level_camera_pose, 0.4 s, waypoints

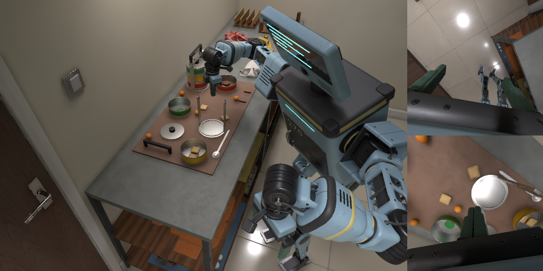R 14 879 1226, 0 100 0, 37 0 -93, 0. L 142 719 375, 0 100 0, -40 0 92, 110. Base. Camera 1077, -3 69 72, 100 4 0
R503720557500600500537500407000 L536680344500600500460500592110 B500500500

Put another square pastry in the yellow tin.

R506723557500600500537500407004 L535680344500600500460500592110
